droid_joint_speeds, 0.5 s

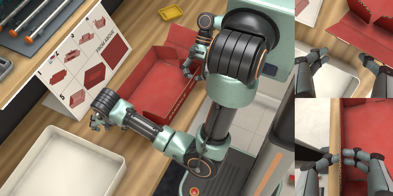R joints -19 2 96 44 -84 -2, 281 -89 53, -7 67 -74, 99 -5 -13, 0, tips 0 -10 129, 12 4 129, -12 6 130. L joints -5 15 105 23 -88 27, 433 273 122, 19 -15 -97, -91 -39 -11, 70, tips 0 44 144, 12 -43 145, -12 -43 145. Torso joints 889. Base. Camera -25 732 1202, 31 -48 -82, -88 -47 -5

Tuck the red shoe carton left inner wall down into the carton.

[0.00, 0.00, 0.00, 0.00, 0.00, 0.00, 1.00, 0.000, 0.000, 0.000, 0.000, 0.000, 0.000, 0.000, 0.000, 0.000, 0.00, 0.00, -0.04, 0.37, -0.04, 0.99, 0.45, 0.000, 0.000, 0.000, 0.000, 0.000, 0.000, 0.000, 0.000, 0.000, 0.000, 0.000, 0.000, 0.000]
